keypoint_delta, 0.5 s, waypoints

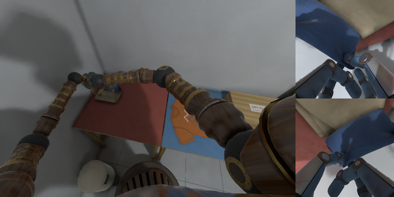R -291 760 699, 2 78 62, -19 -61 77, 4, tips 0 -8 178, -26 0 113, 3 15 180, -141 0 160. L -427 761 728, 13 76 63, -28 64 -72, 5, tips 0 10 179, -26 0 113, -1 -14 179, -50 0 179. Base. Camera 890, 0 81 58, 100 0 0

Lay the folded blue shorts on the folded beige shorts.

R486565424504477527505479517t500507495i501500500m496486493r501500500 L485565423507477528504479517t500491495i500500501m502513493r500500500 B500500500
